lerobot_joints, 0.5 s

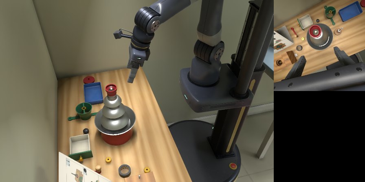R joints -29 13 89 -11 64 -142, 457 179 368, 30 -3 -95, -9 -100 0, 80. Torso joints 524. Camera 533 939 942, -10 -74 -66, -99 15 -3
{"j1.pos": -29.3, "j2.pos": 13.4, "j3.pos": 88.6, "j4.pos": -11.2, "j5.pos": 63.8, "j6.pos": -141.6, "grip.pos": 73, "t1.pos": 523.8}

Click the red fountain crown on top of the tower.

{"j1.pos": -29.4, "j2.pos": 13.2, "j3.pos": 88.9, "j4.pos": -11.1, "j5.pos": 63.9, "j6.pos": -141.5, "grip.pos": 73, "t1.pos": 523.9}
